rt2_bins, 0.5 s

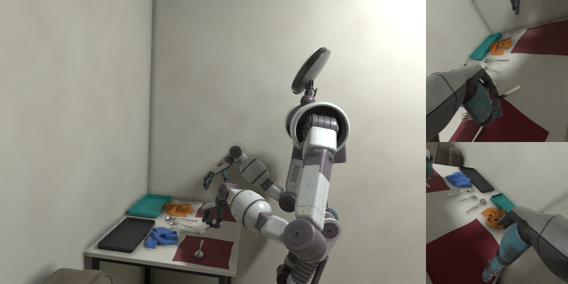R 506 -283 157, 0 0 -100, 92 39 0, 119, tips 21 -14 152, 30 130 154, 6 130 155. L 468 118 67, 0 -1 -100, -84 55 0, 0, tips 24 -45 133, 28 -66 135, 9 -55 84. Base. Camera 266 1489 704, 16 -98 -14, -98 -17 6

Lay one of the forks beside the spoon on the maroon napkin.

0 128 128 128 128 128 128 0 128 128 128 128 128 128 128 128 128 136 164 126 127 128 180 255 128 128 128 128 128 128 128 128 128 128 128 128
